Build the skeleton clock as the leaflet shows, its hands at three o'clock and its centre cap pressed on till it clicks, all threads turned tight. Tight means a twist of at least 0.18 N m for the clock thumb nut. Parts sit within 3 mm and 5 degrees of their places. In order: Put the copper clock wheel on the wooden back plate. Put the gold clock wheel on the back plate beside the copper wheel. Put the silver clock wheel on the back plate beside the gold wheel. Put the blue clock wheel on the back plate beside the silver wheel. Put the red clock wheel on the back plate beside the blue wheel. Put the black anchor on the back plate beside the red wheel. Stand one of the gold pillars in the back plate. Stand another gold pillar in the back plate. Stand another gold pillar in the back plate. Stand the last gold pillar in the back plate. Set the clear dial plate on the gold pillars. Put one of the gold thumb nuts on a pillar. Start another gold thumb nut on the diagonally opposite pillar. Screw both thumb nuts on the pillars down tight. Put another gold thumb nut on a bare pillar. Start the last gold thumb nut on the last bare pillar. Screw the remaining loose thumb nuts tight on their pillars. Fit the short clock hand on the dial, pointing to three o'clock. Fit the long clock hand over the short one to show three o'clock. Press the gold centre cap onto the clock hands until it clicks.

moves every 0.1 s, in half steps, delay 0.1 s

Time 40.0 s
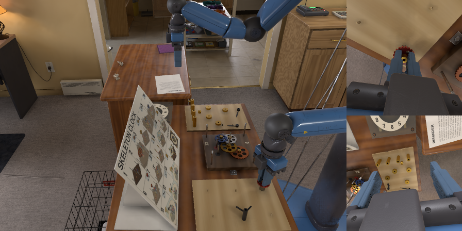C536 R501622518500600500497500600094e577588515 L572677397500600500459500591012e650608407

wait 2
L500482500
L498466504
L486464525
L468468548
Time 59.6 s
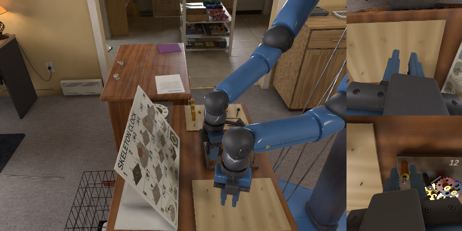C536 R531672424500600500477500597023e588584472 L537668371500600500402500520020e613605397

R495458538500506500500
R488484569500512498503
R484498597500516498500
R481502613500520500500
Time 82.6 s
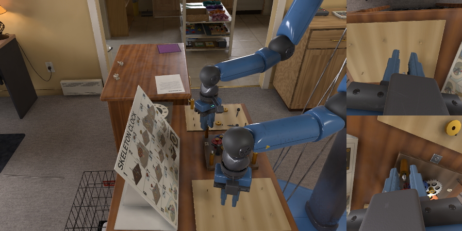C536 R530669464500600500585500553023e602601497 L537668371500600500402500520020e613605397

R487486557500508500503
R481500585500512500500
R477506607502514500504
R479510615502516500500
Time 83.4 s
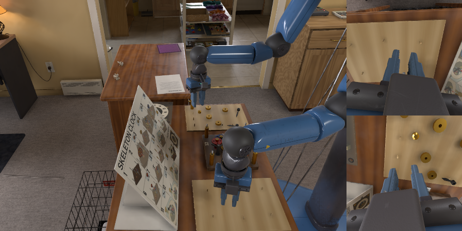C536 R522666501500600499593500536027e602602510 L537668371500600500402500520020e613605397

R481510587502512500503
R488516555
R496520526500504500500
R497512508
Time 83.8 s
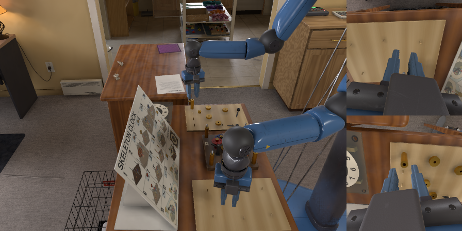C536 R518669520500600500596500528027e598601515 L537668371500600500402500520020e613605397

R498502500
hold
hold
hold
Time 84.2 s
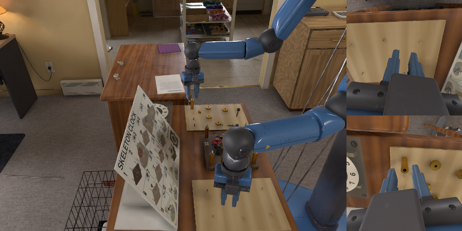C536 R518670521500600500596500527030e597600516 L537668371500600500402500520020e613605397

R502508500
R502518500
R500524500
R500526500
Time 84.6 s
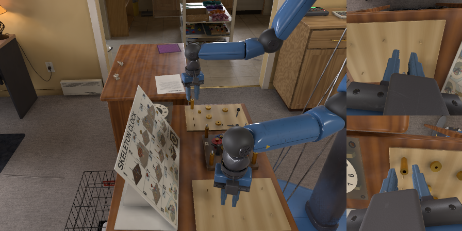C536 R518672521500600500596500527030e597600516 L537668371500600500402500520020e613605397

R502526500
R502520500
R500510500
hold
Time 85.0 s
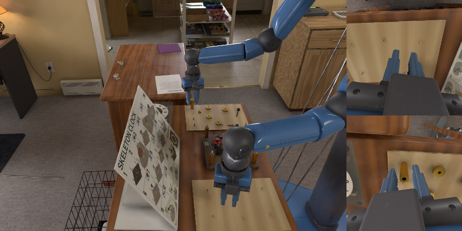C536 R518678521500600500596500527030e596600516 L537668371500600500402500520020e613605397

hold
R500500500500498500470
hold
hold
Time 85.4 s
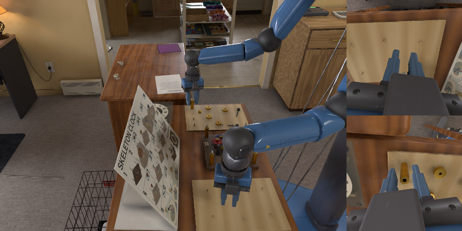C536 R518679521500600500596500528030e595599516 L537668371500600500402500520020e613605397

hold
hold
hold
R502498500
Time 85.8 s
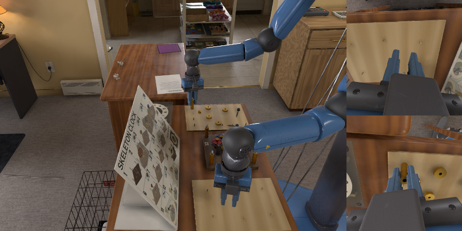C536 R518679521500600500596500528014e595599516 L537668371500600500402500520020e613605397

hold
hold
R500482500
R502464496
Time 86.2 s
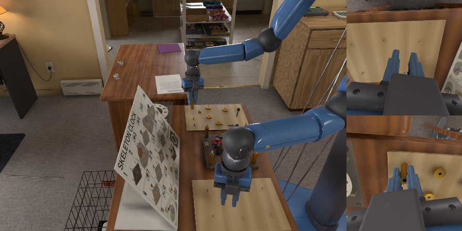C536 R518678521500600500596500528014e595599516 L537668371500600500402500520020e613605397

R520460480
R540464457
R561468435
R577470416
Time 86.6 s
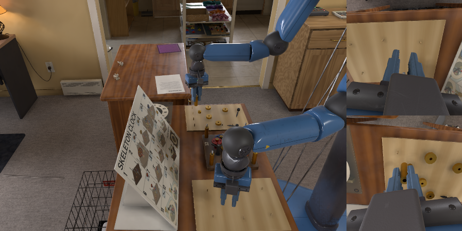C536 R524670514500600500596500528014e602602514 L537668371500600500402500520020e613605397

R584472408500500500500
R584472408
R584474408
R584474408
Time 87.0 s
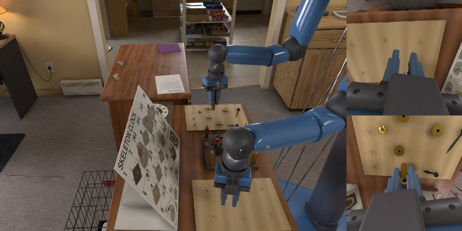C536 R543663494499600501596500528014e619607510 L538668371500600500402500520020e613605397

R584472408
R582472408
R575476416
R564482427
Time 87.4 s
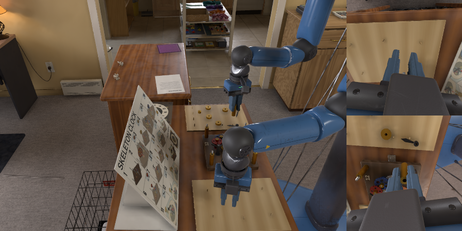C536 R561657474499600501596500528014e631609511 L537668371500600500402500520020e613605397

R542498451
R522514476
hold
R500504498
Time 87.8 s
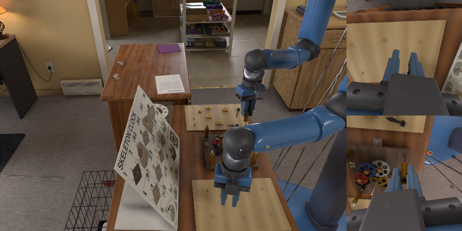C536 R569657465500600500596500528014e633609512 L538668371500600500402500520020e613605397

hold
hold
hold
R500500498
R502504494
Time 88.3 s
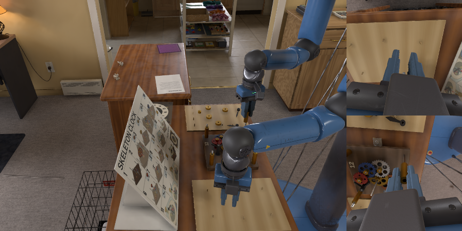C536 R569657465500600500596500528014e633609512 L538668371500600500402500520020e613605397

R502506494
R500508496
R500510498
R500510500
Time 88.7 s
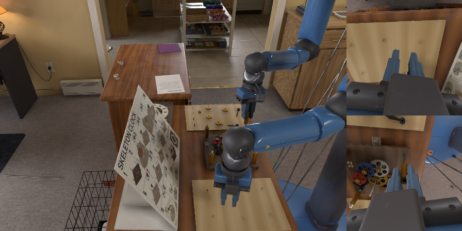C536 R569659464500600500596500528014e633609511 L537668371500600500402500520020e613605397

R500510502
R500508502
R500508500
R500510500
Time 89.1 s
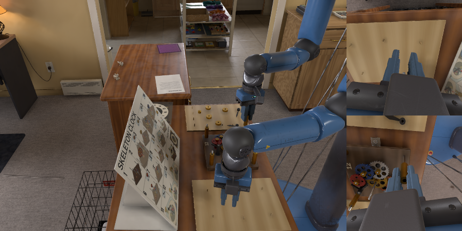C536 R569661464500600500596500528014e633609512 L537668371500600500402500520020e613605397

R500508500
hold
hold
R502512500
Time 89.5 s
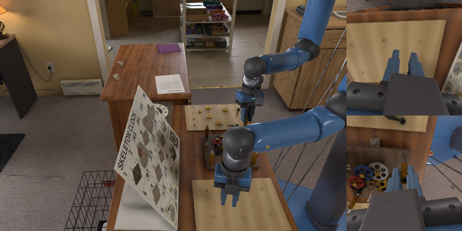C536 R569663464500600500596500528014e633609512 L537668371500600500402500520020e613605397

R502528500
R500540500
R500544500
R500540500
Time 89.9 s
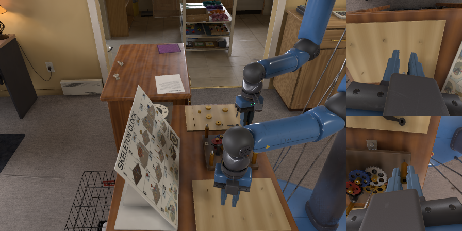C536 R569670464500600500596500528014e634609512 L537668371500600500402500520020e613605397

R500530500
R500516500
hold
hold
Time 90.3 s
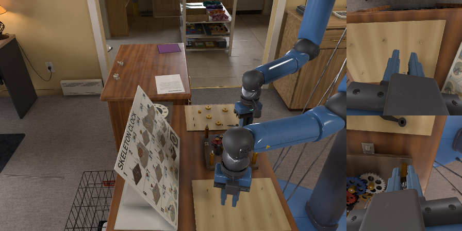C536 R569676464500600500596500528014e633609511 L537668371500600500402500520020e613605397

R500500500500500500510
R500500500500500500509
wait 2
R500498500
R500484500
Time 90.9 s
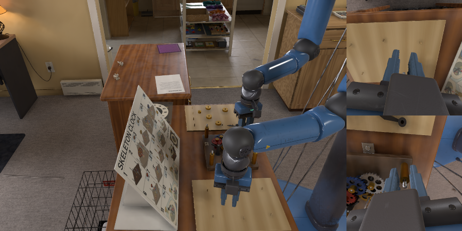C536 R569676464500600500596500528023e633609511 L537668371500600500402500520020e613605397

R500464500 L500498502500502500500
R498446502500498500500 L497494516500514498500
R492436505500492500500 L489488535498532498503
R464450519502470496500 L479480565496558496500
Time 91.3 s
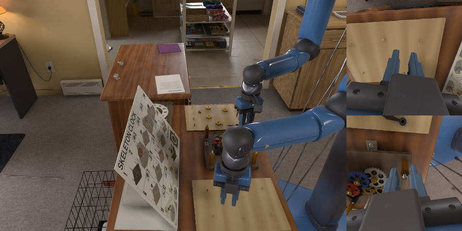C536 R569668464500600500596500529023e634609512 L537668373500600500403500524020e613605397

R433470533504444494503 L473472592496582494504
R410480545505424492500 L465468606495596492500
R398482552507414493500 L463468609493600493500
R391480553506410494500 L463468611492602495500
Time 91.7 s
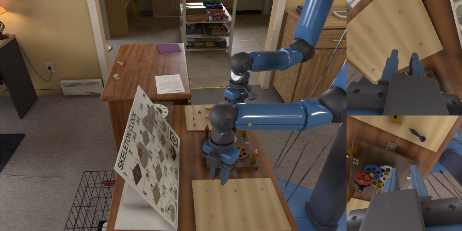C536 R556660471503600503578496563026e624608507 L531662391503600495433506574024e609604402

R391478554508408497500 L463466611492604495504
R391478553510406499500 L463464611490604497500
R392478552510406499503 L461464611490602501500
R392478552510408501500 L461466613492602503500
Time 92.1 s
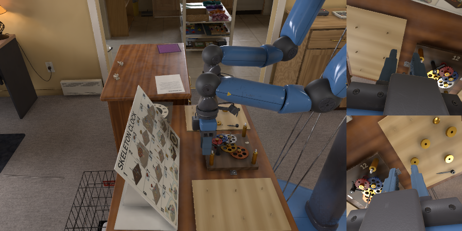C536 R531656483502599511519489598026e606603503 L523654416499599486506514599028e602601411

R387478553510408503500 L461466615494602504503
R388478551510408505500 L459466615494602506500
R388478549507408507503 L459466617493602507500
R386478549507408509500 L461466613495600508500
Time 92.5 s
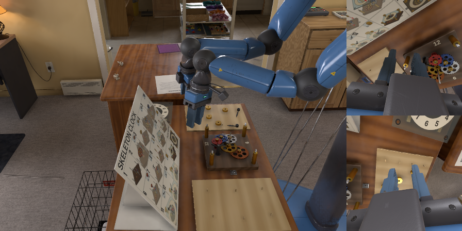C536 R506651495492598515451483585029e590596503 L514647442484598486574521564031e597597421

R388478547505408508500 L466468604499590508500
R392478542505410508500 L476476578500568506500
R403482536503420510500 L486486547500542504503
R430486526501442508500 L492494521502520502500
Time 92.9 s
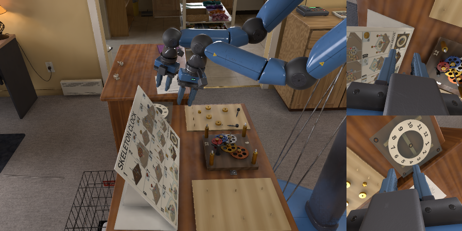C536 R482646506478597508409476533032e574585508 L506640464474596498596527504031e593593429

R457490517502462506500
R480494504500482504500
hold
hold
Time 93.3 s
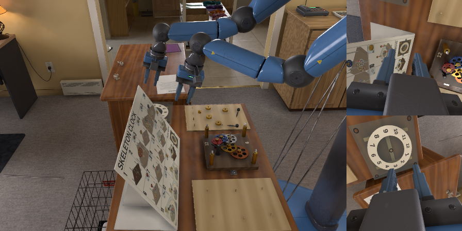C536 R470644510473596501404473503032e566577511 L505640467473596501596527496034e592592430

hold
hold
hold
R500500500
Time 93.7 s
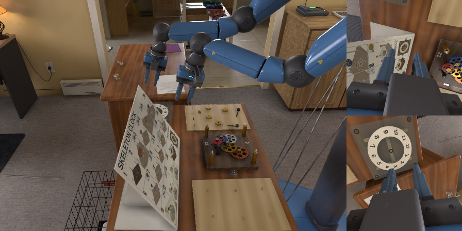C536 R471644510472596501404472504032e566577511 L505640467473596501596527496034e592592429

hold
R502506500e500506500 L502506500e502508500
R502518500e500520500 L502518500e502520500
R500532500e500534500 L500532500e500534500
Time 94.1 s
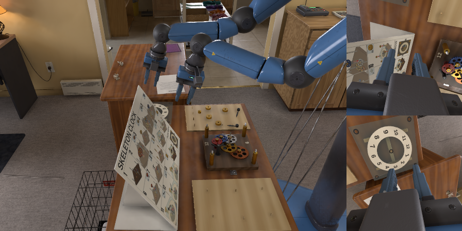C536 R471645510472596501404472504032e566577511 L506641467473596501596528496034e592593429

R498544500e500540500 L498542500e500542500
R498552500e498540500 L498552500e502544500
R500548500e498540500 L500550500e502542500
R500540500e500540500 L502542500e502540500
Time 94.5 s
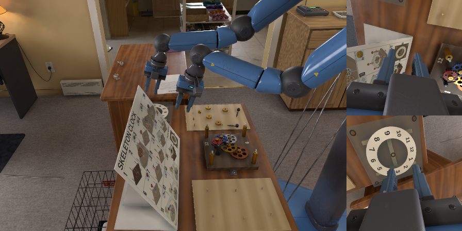C536 R471656510472596501404472504032e566586511 L505652467473596501596527496034e592601429

R502536500e500540500 L502536500e502540500
R502536500e500540500 L502536500e502540500
R500540500e500540500 L500540500e502540500
R500542500e500540500 L500542500e500542500
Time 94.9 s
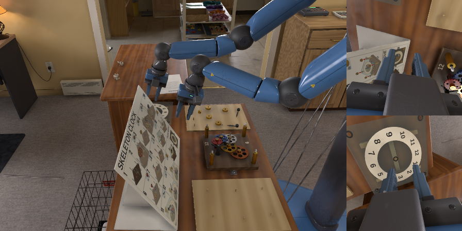C536 R471665510472596501404472504032e566595511 L505660467472596501596528496034e592610429

R500540500e500542500 L500540500e500542500
R500538500e500542500 L500536500e500542500
R500538500e500542500 L500536500e500542500
R502532500e502544500 L500532500e500542500
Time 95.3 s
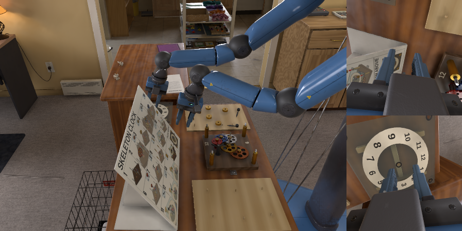C536 R470674510472596501404472504032e566604511 L505670467473596501596527496034e592619429

R502520500e502534500 L500520500e500532500
L500506500
hold
R502500498
